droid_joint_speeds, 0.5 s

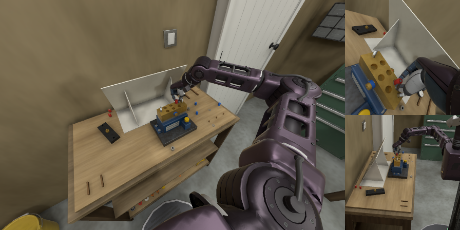R joints 100 78 -96 112 84 -59 18, 479 -293 180, -2 0 -100, 95 33 -2, 4, tips 12 26 104, 13 50 106, 5 37 56, -8 35 49, -18 34 45. Torso joints 660. Base. Head -32 47. Camera 118 -45 541, 58 -36 -73, -53 -85 0

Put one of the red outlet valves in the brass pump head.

[-0.02, 0.00, -0.01, 0.00, -0.02, 0.03, 0.01, 1.00, 0.000, 0.000, 0.000, 0.000, 0.000, 0.000, 0.000, 0.000, 0.000, 0.000, 0.000, 0.000, 0.000, 0.000, 0.000, 0.000, 0.000, 0.000, 0.000, 0.00, 0.00]
